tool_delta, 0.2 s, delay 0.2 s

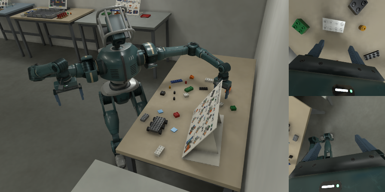R -443 691 982, 0 100 0, -94 0 -35, 110. L 465 944 1306, 0 100 0, -64 0 77, 78. Base. Camera 996, -4 58 82, 100 7 0

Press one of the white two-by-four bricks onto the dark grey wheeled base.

R500500500 L511496499500500499500
